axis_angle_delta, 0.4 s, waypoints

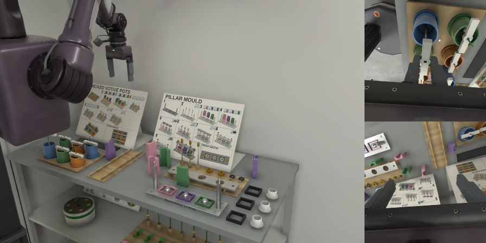R 472 86 421, 0 0 -100, 0 100 0, 110. L 296 438 145, 6 -25 -97, 98 20 0, 18. Base. Camera -325 -970 729, 69 63 -37, 67 -75 -3

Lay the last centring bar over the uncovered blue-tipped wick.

right position: 0.0 0.0 0.0; rotation: -0.80 -0.59 0.07 0.1
left position: -0.6 1.7 0.0; rotation: 0.64 0.75 -0.16 0.2; gripper: 1.2
base: 0.0 0.0 0.0
